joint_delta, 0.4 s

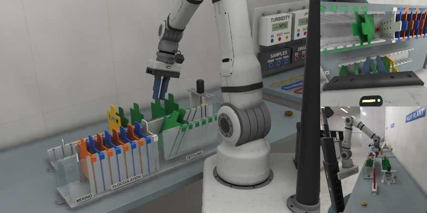R joints 57 7 122 21 56 -20, 326 -285 1006, 22 20 -95, 73 62 30, 17. Torso joints 461. Base. Camera 138 931 1422, 14 -93 -35, -99 -13 -7

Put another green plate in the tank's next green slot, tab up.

R369596366373491710500
